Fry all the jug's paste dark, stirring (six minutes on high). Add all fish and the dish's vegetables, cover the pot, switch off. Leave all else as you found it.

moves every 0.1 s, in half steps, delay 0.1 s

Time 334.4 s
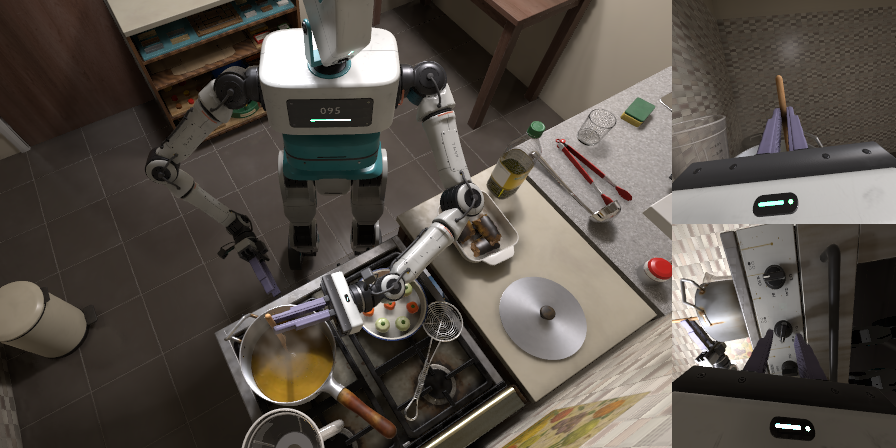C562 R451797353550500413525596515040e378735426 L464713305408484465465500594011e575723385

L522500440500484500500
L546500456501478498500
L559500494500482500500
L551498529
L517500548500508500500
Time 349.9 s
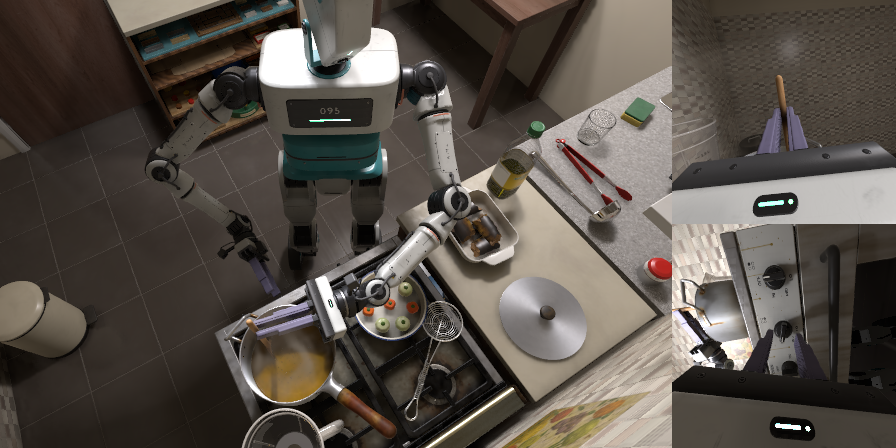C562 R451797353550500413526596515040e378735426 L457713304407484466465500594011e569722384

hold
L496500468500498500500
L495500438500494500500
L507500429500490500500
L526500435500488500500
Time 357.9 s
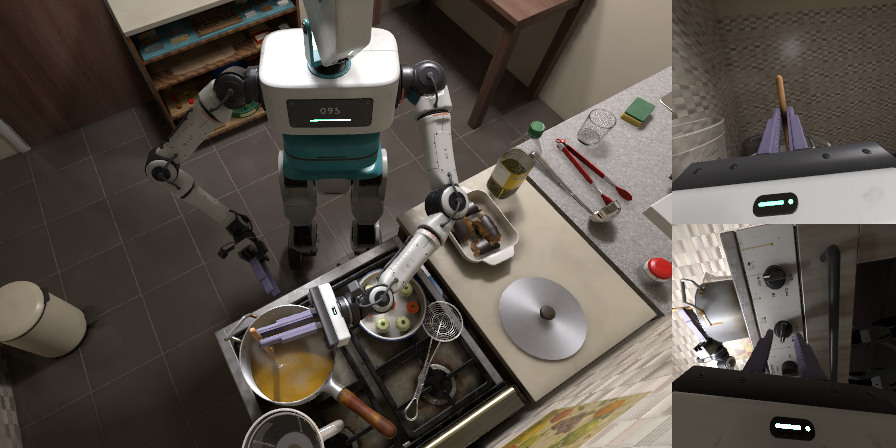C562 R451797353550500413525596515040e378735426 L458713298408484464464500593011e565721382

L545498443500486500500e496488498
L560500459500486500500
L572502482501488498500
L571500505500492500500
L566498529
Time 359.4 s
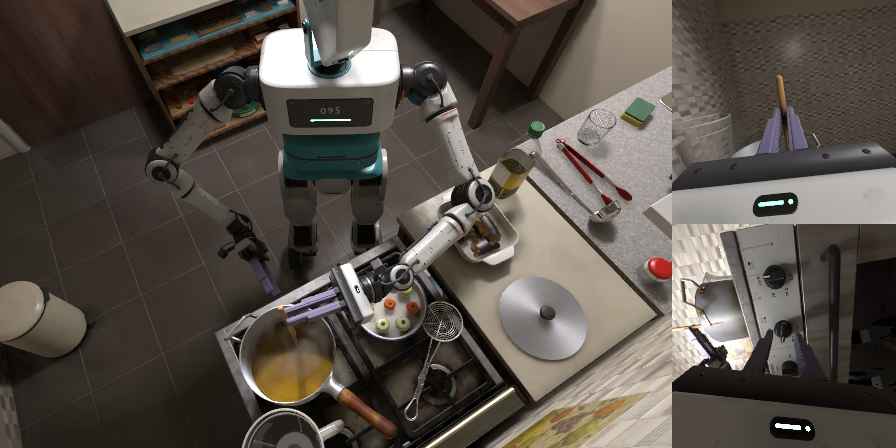C562 R451797353550500413525596515040e378735426 L471713310409484462462500592011e583724389

L455500447e431472468
L481500436501496498500e441474474
L506500431501490498500e457482485
L532502442500484500500e489494495
L553498459500482500500e524504505
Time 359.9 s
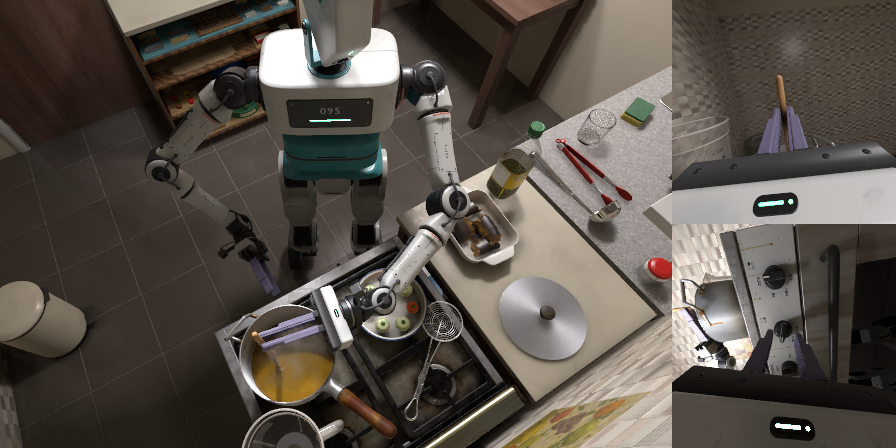C562 R451797353550500413525596515040e378735426 L460713296408485463462500593011e566719382

L565500490500484500500e557516519
L561500520500490500500
L534500548499502502500
L499498560499514502500
L465500540500520500500
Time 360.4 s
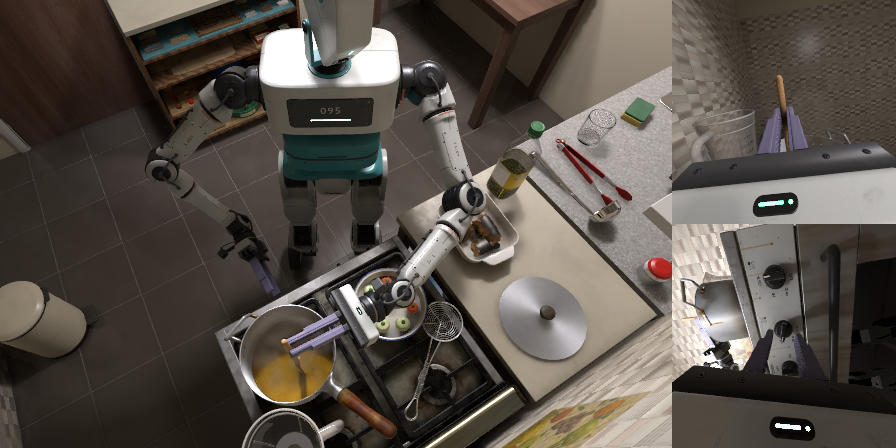C562 R451797353550500413525596515040e378735426 L474713296413484454453500588011e579722386

L446500511500520500500
L457500472500506500500
L485500446500488500500
L527498450500480500500
L555500471500480500500
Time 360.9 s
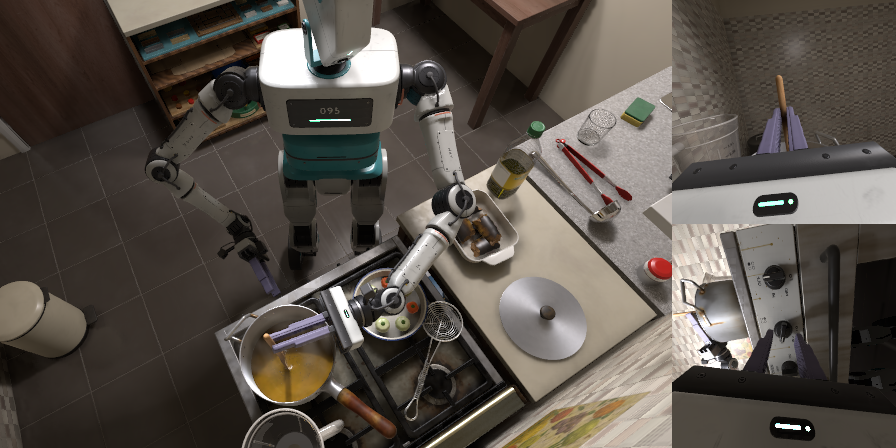C562 R451797353550500413526596515040e378735426 L465713297409484462462500593011e570720383

L565502505500488500500
L554500537500498500500
L528498559500508500500
L500498569500512500500
L470500563500514500500
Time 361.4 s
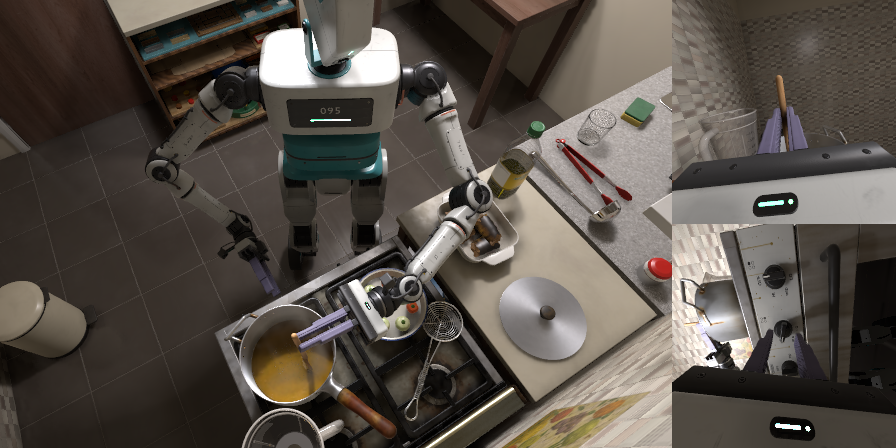C562 R451797353550500413525596515040e378735426 L478713299412484454454500589011e584723389

L450500549500516500500
L434500525500514500500e464492481
L428500503500510500500e446490474
L434500477e434488471
L446500457
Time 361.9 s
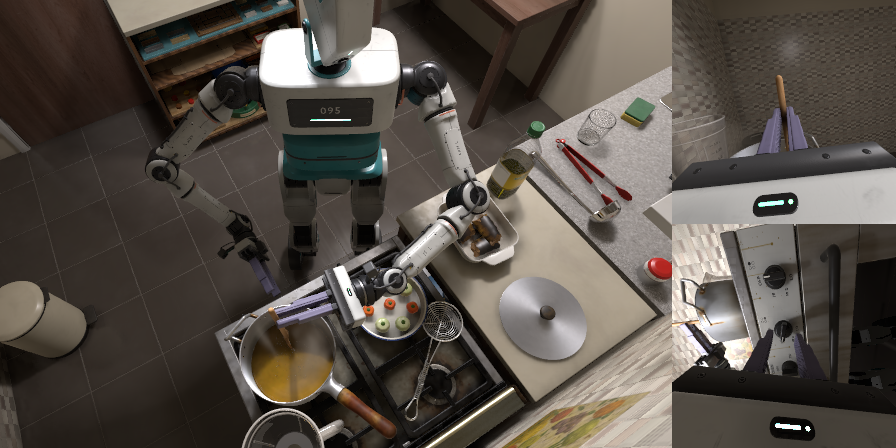C562 R451797353550500413525596515040e378735426 L465713309408484465465500594011e579723387

L464500440500496500500
L483500430500492500500
L507500429500490500500
L529500434500488500500
L548502446500488500500
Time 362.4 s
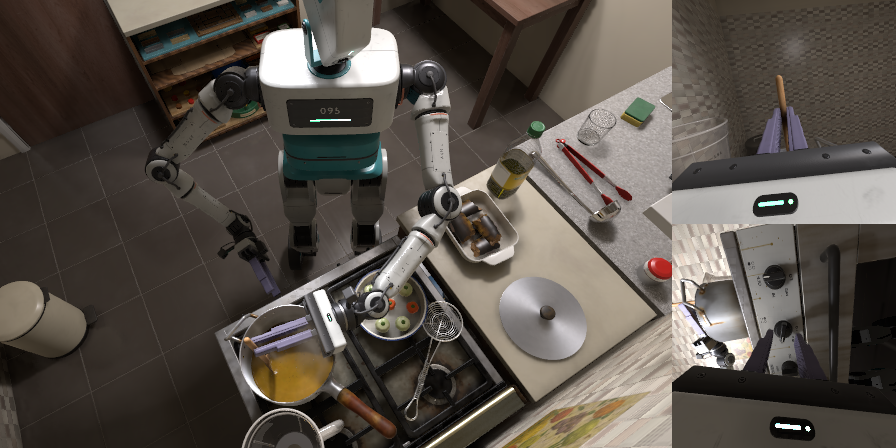C562 R451797353550500413525596515040e378735426 L457713293409484462462500592011e561718381

L561500462500488500500
L570498483500488500500
L568500502500490500500
L543500506
hold
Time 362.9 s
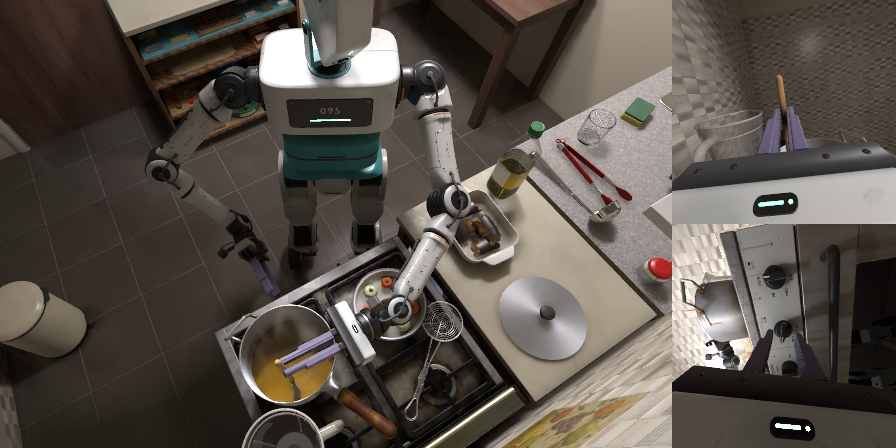C562 R451797353550500413525596515040e378735426 L473713285413484452452500588011e569719382

hold
hold
L502500501
hold
L505500504
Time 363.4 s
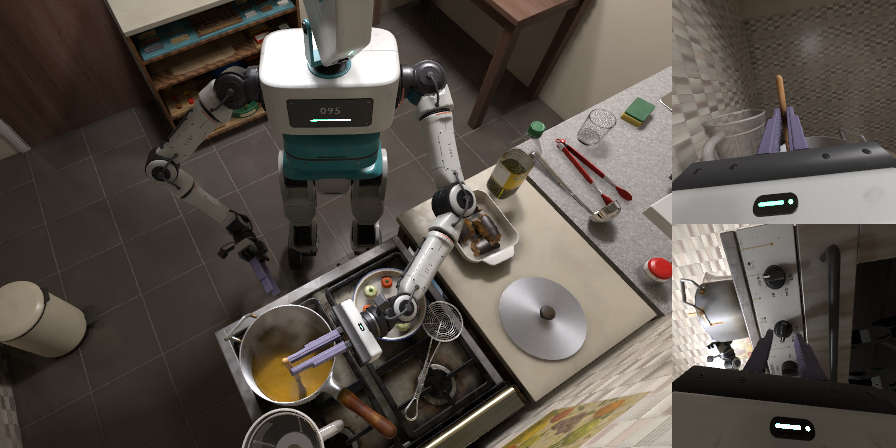C562 R451797353550500413525596515040e378735426 L475713286413484452452500588011e571720383

L523500524
L540500546
L533500563500502500500e574510530
L511498569500508500500
L484500567500512500500
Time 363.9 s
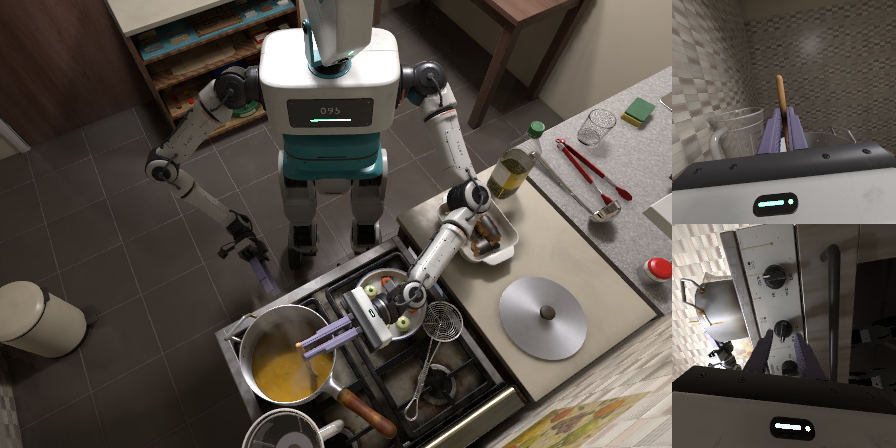C562 R451797353550500413525596515040e378735426 L481713292414484452451500587011e583722388

L461500558500514500500
L443500539500514500500
L432500518500514500500
L434500486500510500500
L447500461
